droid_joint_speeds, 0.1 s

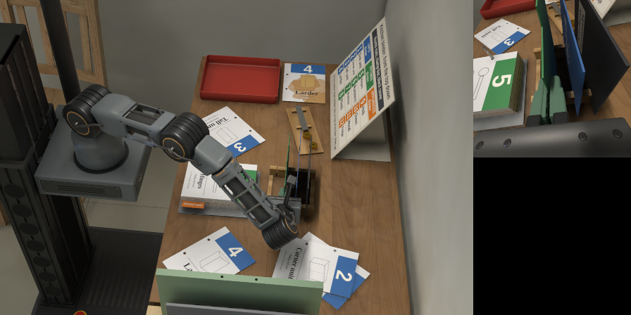R joints 25 72 58 -121 -94 -137, 595 -73 110, 2 94 -34, 100 -1 2, 1. Torso joints 520. Base. Camera 589 -1220 1464, -8 68 -73, 99 11 0

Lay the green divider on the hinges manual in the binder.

[0.00, -0.11, 0.08, 0.00, -0.01, 0.02, 1.00, 0.000, 0.000, 0.000, 0.00]
